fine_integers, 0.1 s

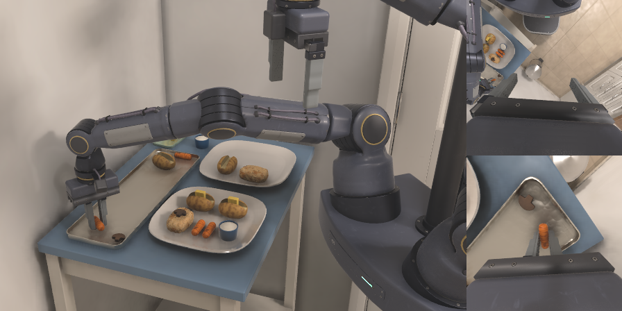R 654 -365 24, -1 0 -100, 97 23 -1, 18. L 373 61 482, 0 0 -100, 0 100 0, 110. Base. Camera 727 761 766, -31 -83 -46, -94 34 1
65374,-36459,2357,-19479,-24537,15,1763,37272,6110,48206,-1,-31393,-13,11000,0,0,0

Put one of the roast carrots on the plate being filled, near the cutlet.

64790,-36682,5845,-19415,-24675,71,1699,37254,6134,48211,-1,-31405,-5,11000,8,-7,4
